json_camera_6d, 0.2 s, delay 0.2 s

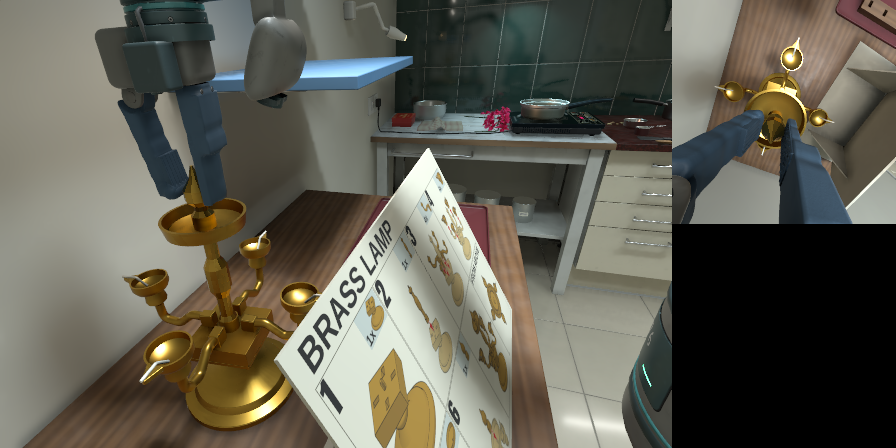R -130 -36 368, 6 89 45, 98 4 -21, 26. Base. Camera 412, -5 -89 -45
{"arm": {"position": [-0.130, -0.036, 0.368], "rotation": [0.202, -0.454, 0.868, 0.977, 0.035, -0.208], "gripper": 0.026}, "base": [0.000, 0.000, 0.000]}

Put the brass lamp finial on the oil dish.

{"arm": {"position": [-0.138, -0.030, 0.360], "rotation": [0.898, -0.237, 0.371, 0.437, 0.382, -0.814], "gripper": 0.000}, "base": [0.000, 0.000, 0.000]}
